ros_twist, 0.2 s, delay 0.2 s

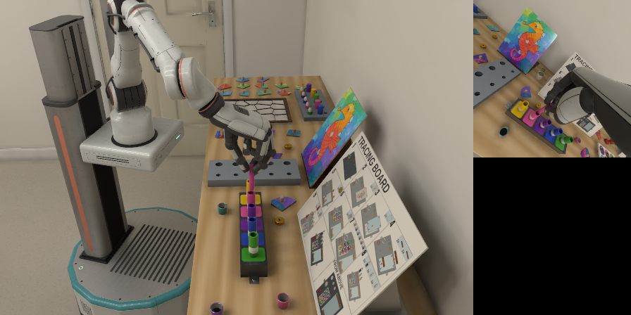R 598 -343 191, 6 2 -100, 91 41 6, 1, tips 22 55 176, 34 77 178, 9 78 178, -14 61 79, -31 60 73. Base. Camera 833 -1225 766, -25 82 -52, 96 28 -2

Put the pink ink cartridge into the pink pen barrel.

twist: {linear: {x: 0.001, y: -0.001, z: -0.025}, angular: {x: 0.00, y: 0.00, z: 0.00}}
gripper: {position: 0.000}
thumb: {thumb_x: 0.000, thumb_y: 0.000, thumb_z: 0.000}
index: {index_x: 0.000, index_y: 0.000, index_z: 0.000}
middle: {middle_x: 0.000, middle_y: 0.000, middle_z: 0.000}
ring: {ring_x: 0.000, ring_y: 0.000, ring_z: 0.000}
little: {little_x: 0.000, little_y: 0.000, little_z: 0.000}
cmd_vel: {linear: {x: 0.000, y: 0.000}, angular: {z: 0.00}}
